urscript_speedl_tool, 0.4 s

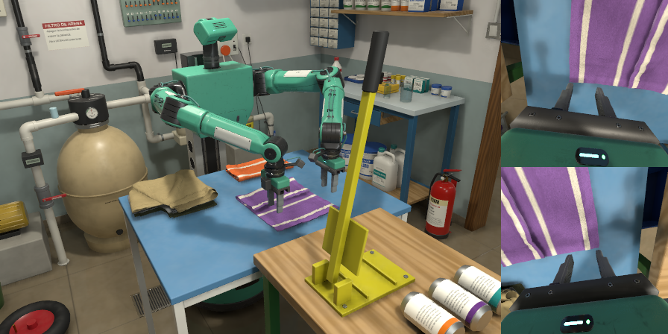R 50 680 1189, -1 100 2, 47 3 -88, 45. L 255 680 1316, -1 100 2, -48 -2 88, 44. Base. Camera 1586, -2 41 91, 100 5 0

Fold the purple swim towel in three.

speedl(in_tool([-0.001, 0.006, 0.007, -0.05, 0.00, 0.01]), a=5) # right
rq_move(152) # right
speedl(in_tool([-0.001, -0.003, 0.008, 0.02, 0.00, 0.00]), a=5) # left
rq_move(153) # left
set_base([0.000, 0.000, 0.000])
